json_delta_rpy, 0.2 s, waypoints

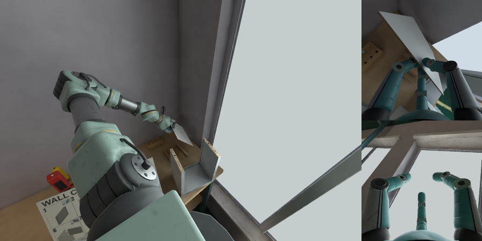R 399 -299 894, 50 -43 -75, 61 79 -5, 50, tips 0 -33 147, 29 17 147, -28 16 147. L 356 618 1044, 61 13 -78, 78 -27 56, 0, tips 0 10 145, 4 -3 145, -5 -2 145. Base. Head 57 36. Camera 70 76 1548, 44 68 -59, 84 -55 0

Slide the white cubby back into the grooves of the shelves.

{"right": {"position": {"x": 0.6, "y": -0.4, "z": -0.4}, "thumb": {"thumb_x": 0.0, "thumb_y": 0.0, "thumb_z": 0.6}, "index": {"index_x": 0.6, "index_y": 0.1, "index_z": 0.1}, "middle": {"middle_x": -0.4, "middle_y": 0.6, "middle_z": 0.3}}, "left": {"position": {"x": 22.0, "y": 20.0, "z": 38.0}, "rotation": {"roll": 12.9, "pitch": 6.8, "yaw": -2.8}, "grip": 0.42, "thumb": {"thumb_x": 0.0, "thumb_y": -38.6, "thumb_z": -34.0}, "index": {"index_x": -41.0, "index_y": 23.7, "index_z": -55.9}, "middle": {"middle_x": 41.1, "middle_y": 23.5, "middle_z": -57.0}}, "head": {"pan": -0.1, "tilt": 0.0}}
